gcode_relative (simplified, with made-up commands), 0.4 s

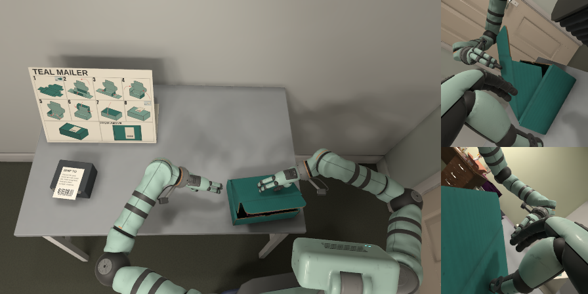R 456 -5 948, -2 45 -89, -5 89 45, 52, tips 12 7 105, 18 72 105, 4 71 106. L 490 193 917, 10 -33 -94, 27 92 -30, 66, tips 13 0 104, 18 -78 106, 3 -79 105. Base. Camera 92 288 1974, 46 -14 -88, -15 -99 7

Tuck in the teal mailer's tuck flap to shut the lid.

T1 G91 G1 X-9.0 Y-2.7 Z-18.4 A-0.2 B0.0 C-0.5 S53.0
T2 G91 G1 X43.8 Y-60.9 Z-5.9 A1.2 B2.3 C-2.4 S65.9
